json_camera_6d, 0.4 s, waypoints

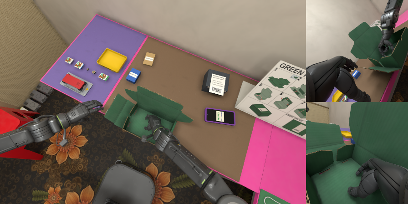R -37 113 740, -46 26 85, 4 -95 32, 22, tips 13 16 104, 13 65 105, 5 36 62, -9 33 55, -18 33 50. L -266 53 643, 35 2 94, -73 63 26, 75, tips 12 4 104, 18 -82 105, 3 -85 105, -10 -86 103, -24 -85 87. Base. Camera 1556, 2 -32 -95
{"right": {"position": [-0.037, 0.113, 0.740], "rotation": [-0.887, -0.184, -0.424, 0.044, -0.947, 0.319], "gripper": 0.022, "thumb": [0.013, 0.016, 0.104], "index": [0.013, 0.065, 0.105], "middle": [0.005, 0.036, 0.062], "ring": [-0.009, 0.033, 0.055], "little": [-0.018, 0.033, 0.050]}, "left": {"position": [-0.266, 0.053, 0.643], "rotation": [0.588, 0.773, -0.237, -0.728, 0.634, 0.262], "gripper": 0.075, "thumb": [0.012, 0.004, 0.104], "index": [0.018, -0.082, 0.105], "middle": [0.003, -0.085, 0.105], "ring": [-0.010, -0.086, 0.103], "little": [-0.024, -0.085, 0.087]}, "base": [0.000, 0.000, 0.000]}

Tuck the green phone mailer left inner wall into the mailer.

{"right": {"position": [-0.038, 0.117, 0.748], "rotation": [-0.888, -0.184, -0.422, 0.045, -0.947, 0.317], "gripper": 0.034, "thumb": [0.007, 0.004, 0.104], "index": [0.012, 0.065, 0.106], "middle": [0.005, 0.037, 0.062], "ring": [-0.009, 0.034, 0.055], "little": [-0.018, 0.033, 0.050]}, "left": {"position": [-0.259, 0.029, 0.676], "rotation": [0.412, 0.871, -0.266, -0.807, 0.485, 0.337], "gripper": 0.050, "thumb": [0.012, -0.009, 0.104], "index": [0.018, -0.069, 0.105], "middle": [0.004, -0.072, 0.105], "ring": [-0.010, -0.072, 0.102], "little": [-0.023, -0.072, 0.092]}, "base": [0.000, 0.000, 0.000]}
